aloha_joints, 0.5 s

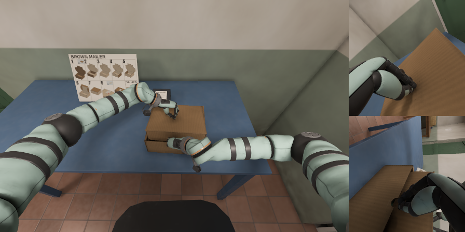R joints 49 39 -82 114 18 -57 34, 408 -17 131, 61 -9 -79, 20 98 5, 0, tips 12 34 104, 18 42 105, 3 40 104. L joints 63 25 -64 58 -83 56 114, 523 -13 167, -12 -23 -97, -26 95 -19, 0, tips 10 -38 102, 18 -40 105, 3 -43 106. Torso joints 374. Base. Head -2 49. Camera 82 -3 701, 64 -2 -77, -3 -100 0
[1.092, 0.441, -1.125, 1.011, -1.457, 0.984, 1.996, 0.00, 0.010, -0.038, 0.102, 0.018, -0.040, 0.105, 0.003, -0.043, 0.106, 0.858, 0.681, -1.426, 1.981, 0.315, -1.003, 0.602, 0.00, 0.012, 0.034, 0.104, 0.018, 0.042, 0.105, 0.003, 0.040, 0.104, 0.374, 0.000, 0.000, 0.000, -0.029, 0.851]

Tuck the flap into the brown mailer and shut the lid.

[1.084, 0.435, -1.127, 1.005, -1.457, 0.980, 1.989, 0.00, 0.013, -0.043, 0.100, 0.017, -0.036, 0.103, 0.004, -0.039, 0.104, 0.851, 0.683, -1.425, 1.995, 0.314, -1.016, 0.604, 0.00, 0.013, 0.037, 0.103, 0.018, 0.040, 0.105, 0.003, 0.040, 0.104, 0.374, 0.000, 0.000, 0.000, -0.028, 0.849]
